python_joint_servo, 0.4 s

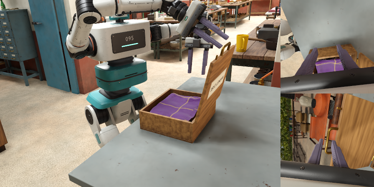R joints 125 9 -103 83 -105 55 -24, 631 77 367, 79 29 -54, -51 -19 -84, 27. L joints 100 65 -83 121 104 -90 -12, 387 229 164, 7 -18 -98, 94 34 0, 61. Torso joints 302. Base. Camera 1154 -669 538, -75 53 -38, 60 80 -6
right.servo_j([2.190, 0.165, -1.803, 1.445, -1.824, 0.963, -0.425])
right.gripper.move(0.027)
left.servo_j([1.747, 1.135, -1.452, 2.115, 1.821, -1.576, -0.212])
left.gripper.move(0.061)
torso.move(0.302)
base.move(0.000, 0.000, 0.000)

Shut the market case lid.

right.servo_j([2.149, 0.128, -1.815, 1.375, -1.838, 0.935, -0.448])
right.gripper.move(0.000)
